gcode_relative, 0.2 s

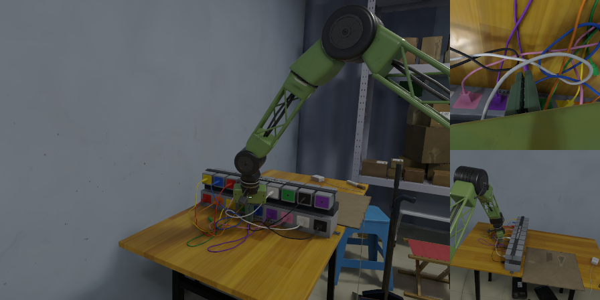R 919 -143 31, 8 -16 -98, 89 45 0, 3. Base. Camera 457 751 472, 53 -83 -18, -84 -54 1

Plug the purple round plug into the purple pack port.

G91 G1 X0.0 Y-0.1 Z-2.3 A0.0 B0.0 C0.0 S6.6
